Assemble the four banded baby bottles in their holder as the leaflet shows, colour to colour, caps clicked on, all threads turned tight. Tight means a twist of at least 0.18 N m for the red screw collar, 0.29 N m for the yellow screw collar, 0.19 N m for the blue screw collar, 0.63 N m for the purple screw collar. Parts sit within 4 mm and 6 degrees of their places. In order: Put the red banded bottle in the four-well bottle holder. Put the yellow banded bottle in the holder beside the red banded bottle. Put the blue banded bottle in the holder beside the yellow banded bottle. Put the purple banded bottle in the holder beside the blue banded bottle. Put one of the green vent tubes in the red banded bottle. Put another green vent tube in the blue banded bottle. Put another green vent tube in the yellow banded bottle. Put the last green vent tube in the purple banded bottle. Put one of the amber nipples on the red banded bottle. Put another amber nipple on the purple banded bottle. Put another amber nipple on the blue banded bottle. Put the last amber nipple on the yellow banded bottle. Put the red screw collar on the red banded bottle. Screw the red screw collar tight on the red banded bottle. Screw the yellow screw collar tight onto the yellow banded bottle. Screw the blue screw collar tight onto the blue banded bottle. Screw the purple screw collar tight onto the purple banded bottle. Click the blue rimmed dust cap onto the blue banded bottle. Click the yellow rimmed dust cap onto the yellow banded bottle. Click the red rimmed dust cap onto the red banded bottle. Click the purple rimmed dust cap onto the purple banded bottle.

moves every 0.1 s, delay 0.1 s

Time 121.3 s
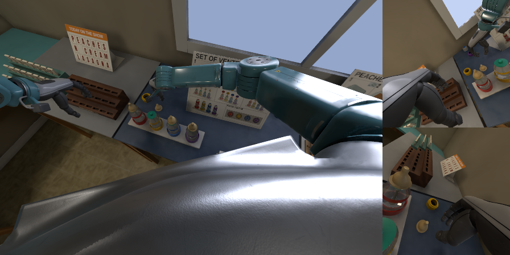C565 R460633353500600500443500582024t515527624i522566626m504566625e543566316 L401598316500600500490500400068t515495625i522412626m504412625e367541227

B507491527
B505494517
B502497508
hold
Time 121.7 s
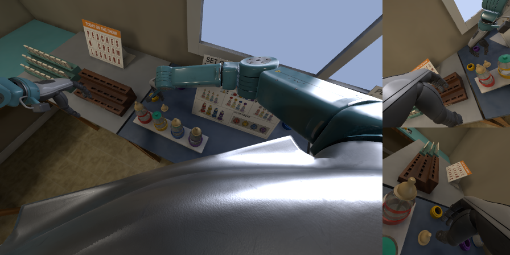C565 R461633353500600500443500582024t515527624i522566626m504566625e544566316 L402598316500600500490500400068t515495625i522412626m504412625e367541227

hold
hold
hold
R502513499
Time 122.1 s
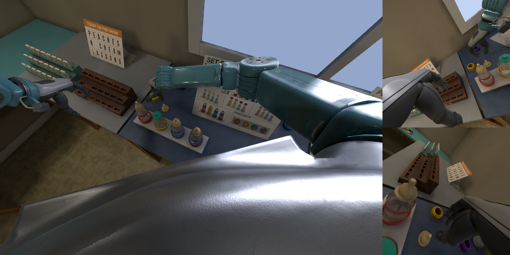C565 R461633353500600500443500582024t515527624i522566626m504566625e544566316 L402598316500600500490500400068t515495625i522412626m504412625e367541228

R503525498
R502533498
R501533500
R501529500
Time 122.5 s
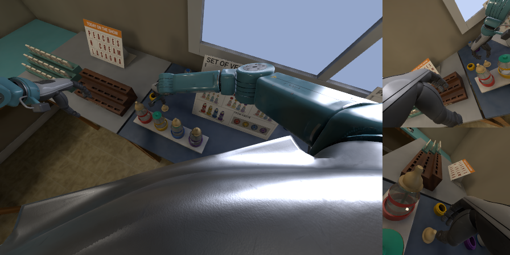C565 R461641352500600500443500582024t515527624i522566626m504566625e542570313 L401598316500600500490500400068t515495625i522412626m504412625e367541227

R500521500
R500511500
hold
R500500500
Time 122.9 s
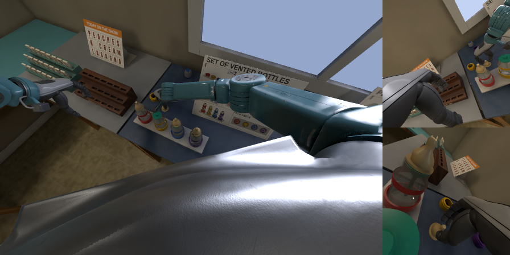C565 R461651352500600500443500582024t515527624i522566626m504566625e539575310 L402598316500600500490500400068t515495625i522412626m504412625e367541227

hold
Rt500503500i500495499m500498500
Rt500505500i500493499m500496500
Rt500505500
Rt500505500i500495500m500496500
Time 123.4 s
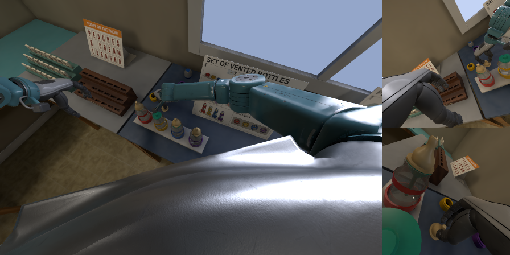C565 R461651352500600500443500582017t515531624i522561625m504564625e539575309 L402598316500600500490500400068t515495625i522412626m504412625e367541227

Rt500504500i500496500m500496500
Rt500504500i500496500m500496500
Rt500504500i500495500m500495500
Rt500505500m500495500
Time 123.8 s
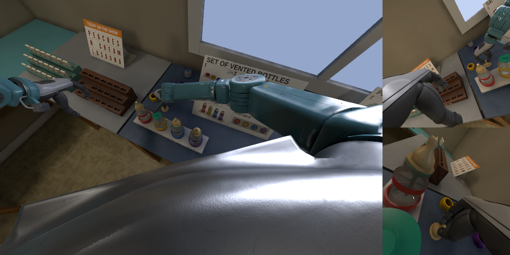C565 R461651352500600500443500582007t515535625i522556625m504559625e539575310 L401598316500600500490500400068t515495625i522412626m504412625e367541227

Rt499500500i499500500m500495500
Rt500503499i499498499m501500500
Rt500508497i499496498m501500499
Rt500508498i500496499
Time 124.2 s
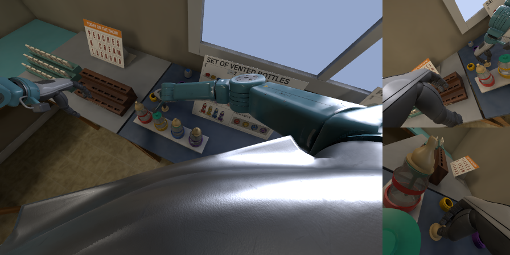C565 R461651352500600500443500582005t515536625i521555625m504557626e539575310 L401598316500600500490500400068t515495625i522412626m504412625e367541227

R500498500t500506498m500498499
R500485500
R500468500e511484513
R500453500e514476517
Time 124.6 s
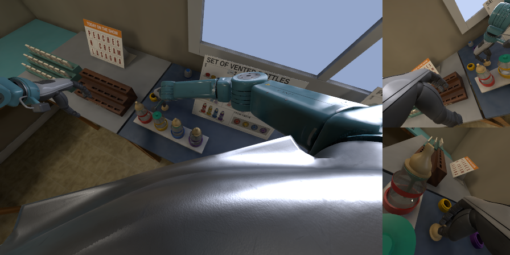C565 R461646352500600501443500582004t515537624i521554626m504558625e540574310 L402598316500600500490500400068t515495625i522412626m504412625e367541227

R500446498t501506498e514474517
R499445490t501507498i499496498e513476514
R499450481i499495498m500497498e511479511
R499461468t501508498m500496498e508486507
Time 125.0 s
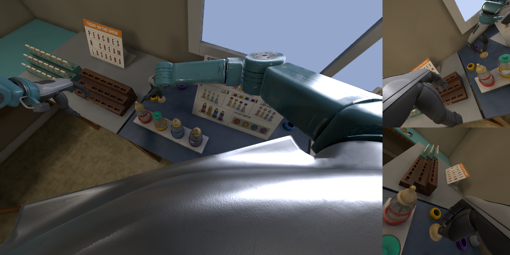C565 R461624349500600501443499582004t515537624i521554625m504558625e546564317 L401598316500600500490500400068t515495625i522412626m504412625e367541227

R499473458e504494503
R498486455e499500500
R498495458e496504498
R498500465e495505497
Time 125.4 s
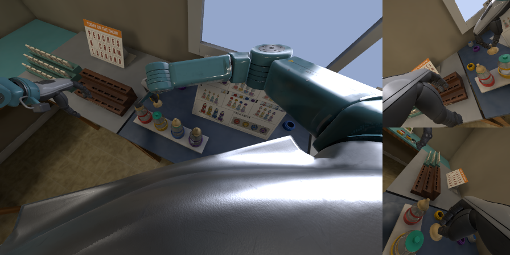C565 R461614333500600501443499582003t515537624i521554625m504557625e548560319 L401598316500600500490500400068t515495625i522412626m504412625e367541227

R498500474
R499500486
hold
hold
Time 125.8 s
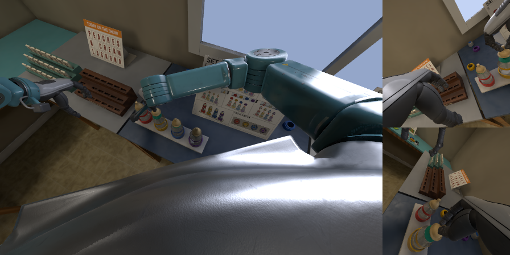C565 R460614323500600501443500582003t515537624i521554625m504557625e547562318 L401598316500600500490500400068t515495625i522412626m504412625e367541228

hold
R499507500
R498514500
R499515499
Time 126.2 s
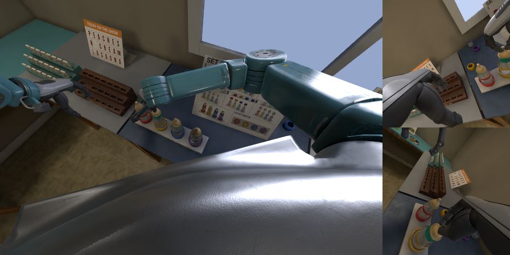C565 R460616324500600500443500582003t515537624i521554625m504557625e546563318 L401598316500600500490500400068t515495625i522412626m504412625e367541227

R500511499
R500506500
hold
hold
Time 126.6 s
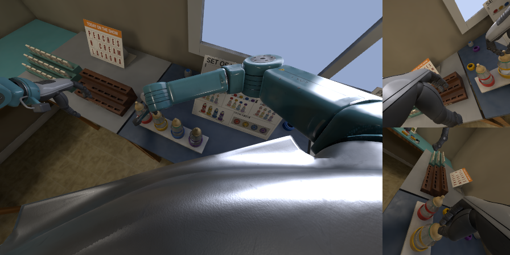C565 R460620323500600500443500582003t515537624i521554625m504557625e546565316 L401598316500600500490500400068t515495625i522412626m504412625e367541227

Rt501506498i500497499m500498499
R500499500t500502500i500499500m500499500
Rt500499500i500501500m500501500
R500498500t500499500i500501500m500501500
Rt500498500i500502500m500502500
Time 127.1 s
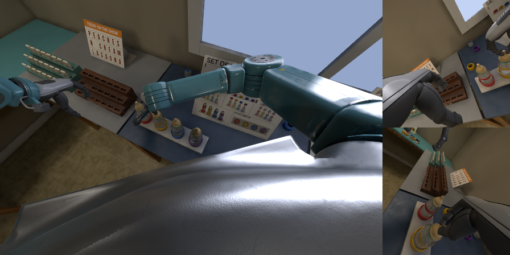C565 R460620323500600500443500582005t515536625i521555626m504558625e546565316 L401598316500600500490500400068t515495625i522412626m504412625e367541227

R501498501t500498500i500503500m500503500
R501496501t500495500i500508500m500506500
R501491501t500490500i500512500m500511500
R503484502t500485500i500516500m500515500
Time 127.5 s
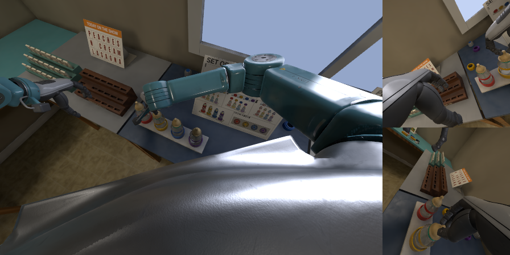C565 R460619323500600500443500582012t515533625i521559625m504561625e546565317 L401598316500600500490500400068t515495625i522412626m504412625e367541227

R506476504t500483500i500517500m500517500e506487507
R517470510500499500500t500482500i500518500m500517500e518481510
R529467516500498499500t500485500i500514500m500513500e530478511
R539471521501498499500i500509500e540479508
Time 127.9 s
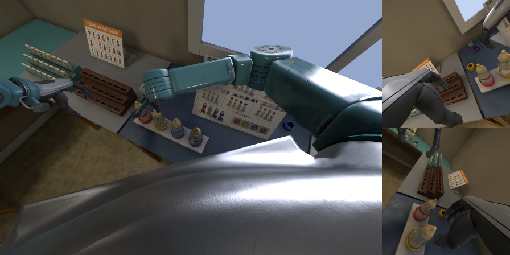C565 R464610326500600501443500582051t515515625i521580626m504581625e550560320 L402598316500600500490500400068t515495625i522412626m504412625e367541227

R543477523501498499500e544483504
R544481525501498499500e546485500
R544482525501498498500e545485497
R544482525501498498500e544483494
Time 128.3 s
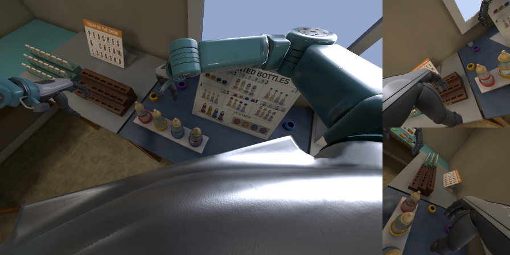C565 R481599335501600502440499580068t515505625i521588626m504588625e569552322 L401598316500600500490500400068t515495625i522412626m504412625e367541227

R544482525501497498500e544484491
R544483525e540484489
R544483525501498499500
R544483525501497498500
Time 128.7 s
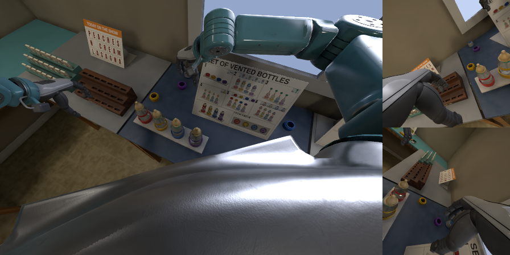C565 R500591346503600504438499578068t515505625i521588626m504589625e587545318 L401598316500600500490500400068t515495625i522412626m504412625e367541227

R545482525501497498500
R545482525501497499500
R545483526501497499500
R544483525502497498500
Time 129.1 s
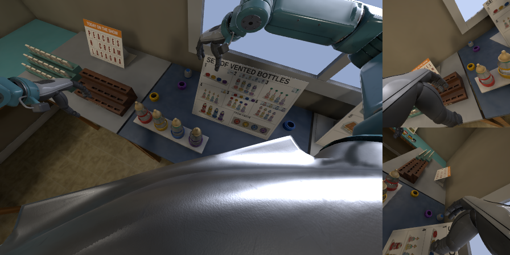C565 R519584356505600506434499575068t515505625i521588626m504589625e601540311 L402597316500600500490500400068t515495625i522412626m504412625e367541227

R545484524
R547487522501498498500e520491483
R549492518501497498500e519492482
R551499512502497498500
